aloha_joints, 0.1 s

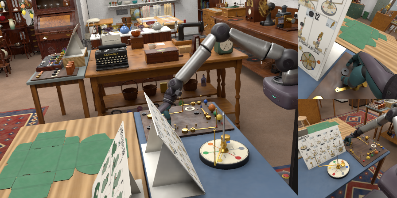R joints 22 65 27 75 27 19 -47, 696 58 30, -9 34 -94, 97 25 0, 23, tips 15 20 124, 15 73 125, 6 44 74, -10 40 66, -21 39 59. Torso joints 668. Base. Camera 773 1422 736, -1 -93 -36, -99 5 -9
[0.386, 1.136, 0.477, 1.305, 0.467, 0.332, -0.819, 0.24, 0.015, 0.020, 0.124, 0.015, 0.073, 0.125, 0.006, 0.044, 0.074, -0.010, 0.040, 0.066, -0.021, 0.039, 0.059, 0.668, 0.000, 0.000, 0.000]

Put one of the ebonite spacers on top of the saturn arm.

[0.390, 1.143, 0.487, 1.309, 0.467, 0.316, -0.830, 0.24, 0.016, 0.021, 0.124, 0.015, 0.073, 0.125, 0.006, 0.044, 0.074, -0.010, 0.040, 0.066, -0.021, 0.039, 0.058, 0.668, 0.000, 0.000, 0.000]
